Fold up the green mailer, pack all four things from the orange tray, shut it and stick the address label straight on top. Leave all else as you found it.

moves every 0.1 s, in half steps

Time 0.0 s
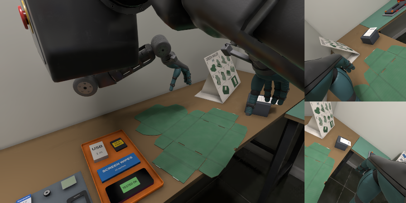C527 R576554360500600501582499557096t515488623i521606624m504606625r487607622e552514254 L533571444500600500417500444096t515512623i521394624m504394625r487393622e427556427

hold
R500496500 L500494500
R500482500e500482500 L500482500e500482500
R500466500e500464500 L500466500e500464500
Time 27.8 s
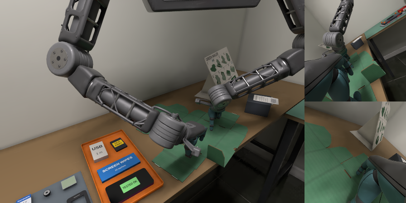C527 R570617430499600500538500592055t513500625i514596626m506543572r490541564e639521403 L535599367519596521436529429028t516483607i516423607m506456574r490460566e438523382

Rt502496500m500500501 L422538449
L432548445
L456562442
Rr500500501 L482574443
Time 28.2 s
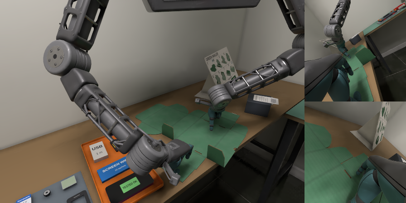C527 R570617430499600500538500592054t513500625i514596626m506543573r490540564e639521403 L523609357520596522436529429028t516483607i516423607m506456574r490460566e438522379

L502568460
Rt502497499i501500500 L505552484
Rm500500499r500500499 L504532504
L508512510
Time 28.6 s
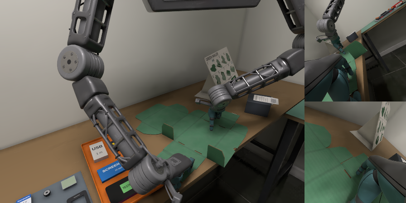C527 R570617430499600500538500592055t513500625i515597626m506543572r490540565e638521403 L524620353520596522436529429028t515483606i516423607m506456574r490460566e448525376

L511504512
L513504517t501500500
Rt502496500 L511504512
Ri501500500
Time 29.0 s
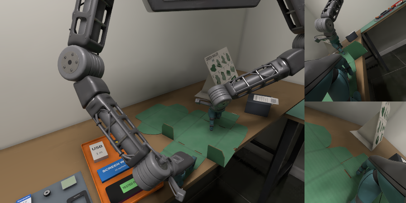C527 R570617430499600500538500592055t513500625i515597626m506543572r490540564e638521403 L526620355519596521436528429028t515483606i516423607m506456574r490460566e448525377

Rm500500501 L502504506
hold
Rr500500501 Lt502500500
L502502510
Ri500501500 L499498514502502498500
L499490514502504498500t501500500
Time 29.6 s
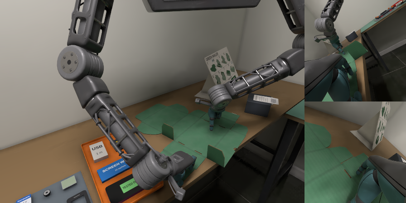C527 R570617430499600500538501592054t513500625i515597625m506543573r490540565e639521403 L526620355519596521435528429029t517484607i516423607m506456574r490460566e447525377

L501482514e485500515
L505476512t498498499
L510472510
L504464504
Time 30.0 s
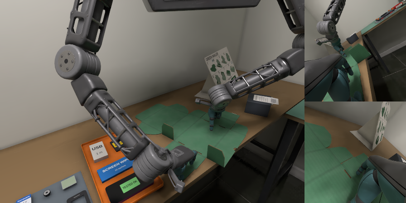C527 R570617430499600500538500592055t513500625i514596626m506543573r490540565e638520403 L527615358520596521435529430028t517483607i516423607m506456574r490460566e444525380

L506456508
L513448515
L521440521i500501500
L529432531t500499500
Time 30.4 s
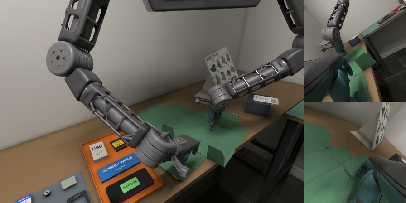C527 R570617430499600500538500592055t513500625i514597626m506543573r490540565e638520403 L530605361520596521434529430028t516483606i516423608m506456574r490460566e438523380

L536430540t500495499i501505499m500500499r500500498
L538436554t500498500i500502500m500500501r500500499
L533444571t500492499i501507498m500500498r500500498e483500525
L520458591t500497501i500504501m500500501r500500501e478500537
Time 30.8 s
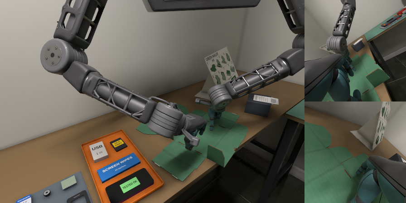C527 R570617430499600500538500592055t513500625i514597626m506543573r490540565e638520403 L537591372520596521434529430021t516478606i517428607m506456574r490460565e434521383

L512470601t501498500i501504501e474498541
L510484599i500503501m500500501e482502537
L516498591t501499500i500501500e494508536
R502502492 L502502548t500499500i500502499
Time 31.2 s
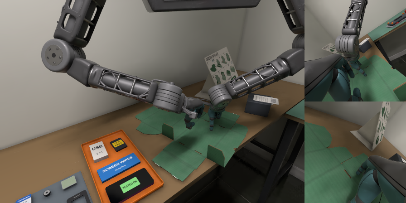C527 R570617430499600500538500592055t513500625i514597626m506543573r490540565e639521403 L540587392519596521434529430016t517476606i517432608m506457574r490460566e430522391

R502478494 L472498491t500501500i500497500
R503460520 L454484452t499503500i499496500
R507456562t500498500i500501500m500500502r500500501 L458466452
R511470571 L473468475t500501500
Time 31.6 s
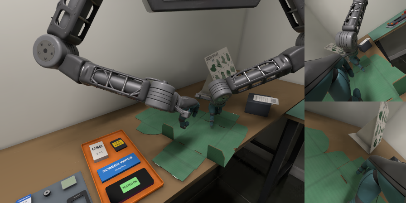C527 R571611435500600500538500592060t515496625i515598625m506543573r490540565e642519404 L534584387520596521434529430020t517478606i517429607m506456574r490460566e425518390

R506486538 L488484490
hold
hold
hold
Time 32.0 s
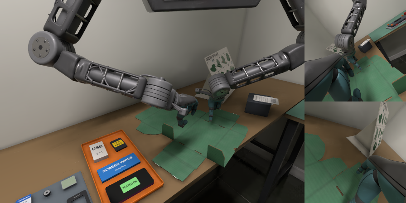C527 R572609439500600500538500592061t515495625i515599625m506543574r490540566e643518406 L532581386520596521434529430020t517478606i517428607m506456574r490460566e423516389

hold
L500502500
R498502498 L502502502
L502502502
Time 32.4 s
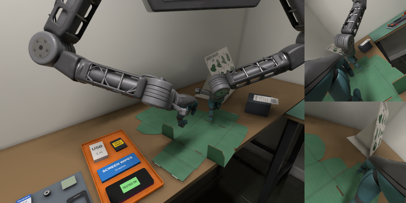C527 R572609439500600500538500592061t515495625i515599625m506543574r490540566e643518406 L532582386520596521435529430020t517478606i517428607m506456574r490460566e423516389

R500502500
hold
hold
R499484474e506494496 L485522479t500501500i500499500
R498474452500502500500 L468544457t500502500i500498500
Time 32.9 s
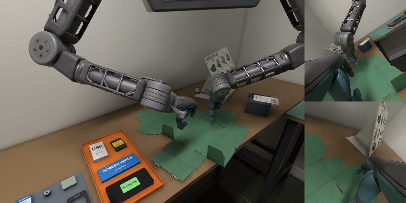C527 R572607436500600500538500592061t515495625i515599625m506543575r490540566e643518406 L530585384520596521434529430021t517478606i517428608m506456574r490460566e423516389

R496510446 L457554434
R498554460500502500500 L455552428t500503500i500498500
R497558480 L459556426
R500540492 L467562427t499502500i499498500e531516483
